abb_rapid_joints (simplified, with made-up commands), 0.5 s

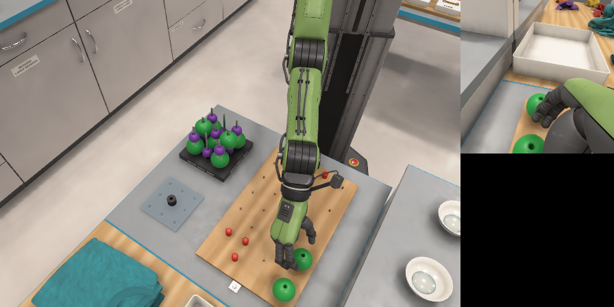R joints 36 0 52 -48 41, 701 -130 63, 16 40 -90, 85 -52 -9, 59, tips 15 10 124, 24 83 126, 6 84 125, -10 40 66. Torso joints 809. Base. Camera 1052 -234 843, -61 -10 -79, -16 99 0
MoveAbsJ [35.8,-0.5,51.6,-48.0,41.1], v10, fine, tool0;
g_MoveTo 58.7;
Set_thumb [15.1,9.9,124.3];
Set_index [23.5,83.3,125.8];
Set_middle [6.3,83.8,125.3];
Set_ring [-9.9,40.4,66.0];
Set_torso [809.3];
Set_base [0.0,0.0,0.0];

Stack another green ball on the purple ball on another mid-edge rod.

MoveAbsJ [38.1,-0.5,40.9,-40.1,40.7], v100, fine, tool0;
g_MoveTo 48.8;
Set_thumb [15.1,17.9,124.3];
Set_index [23.5,76.3,125.8];
Set_middle [6.3,76.4,125.3];
Set_ring [-9.9,40.4,66.1];
